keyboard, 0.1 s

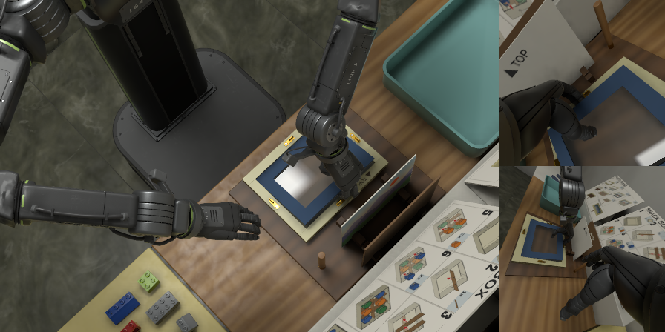R -168 1239 337, 0 100 0, 99 0 15, 81, tips 13 -10 103, 18 89 104, 3 90 105, -11 90 102, -24 88 86. L 27 1409 470, -18 97 19, -66 -26 71, 44, tips 12 -11 105, 20 -68 105, 6 -68 105, -8 -34 55, -18 -33 50. Base. Camera 1457, -10 94 34, 99 10 0

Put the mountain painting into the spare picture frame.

L> d2 s2 x1
